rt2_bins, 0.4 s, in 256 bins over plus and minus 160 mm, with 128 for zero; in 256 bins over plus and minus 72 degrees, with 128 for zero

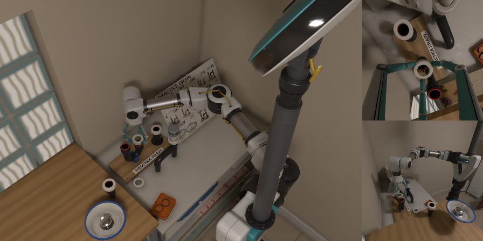R 708 -96 152, -1 0 -100, -55 84 1, 47, tips 0 -28 198, 26 16 199, -26 16 199. Base. Camera -142 495 1522, 44 -46 -77, -72 -69 0

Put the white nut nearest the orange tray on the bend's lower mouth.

0 128 128 127 127 128 128 209 128 130 128 126 127 126 130 127 127 128 128 128
